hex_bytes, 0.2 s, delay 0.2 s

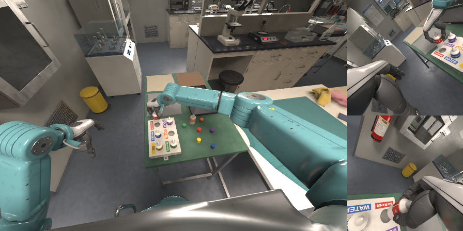R -104 502 422, 0 100 -1, -81 1 58, 28, tips 16 23 124, 22 66 126, 4 66 125. L -298 407 217, 0 100 0, 14 0 -99, 96, tips 15 12 123, 21 -106 124, 4 -106 125. Base. Head -8 50. Camera 1427, 0 77 64, 100 0 0

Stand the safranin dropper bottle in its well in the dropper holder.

7FD800874800800800DBA800800800800800800800800800800800800800800800000800800800800800800800800800800800800800800
